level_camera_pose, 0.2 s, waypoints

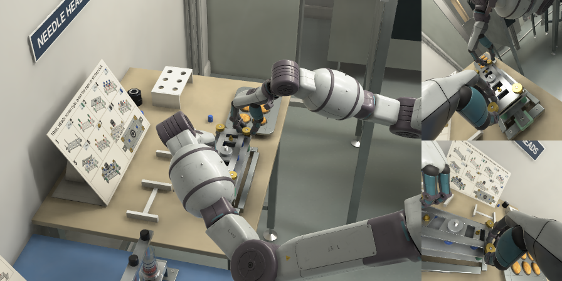R 86 1209 1519, 1 100 2, -84 -1 54, 23, tips 22 35 154, 35 79 155, 8 77 155. L -53 1212 1330, 0 100 -1, -39 -1 -92, 23, tips 22 -35 153, 35 -78 155, 9 -79 154. Base. Camera 1349, -2 64 77, 100 3 0
R521802630501600502416499554023t500500500i500500500m500500500 L487803583500600499461499408023t500500500i500500500m500500500 B500500500

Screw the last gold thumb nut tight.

R521802630499600501401499517026t499499500i500502500m500504500 L487803583499600500500500400026t500501500i500498500m500497500
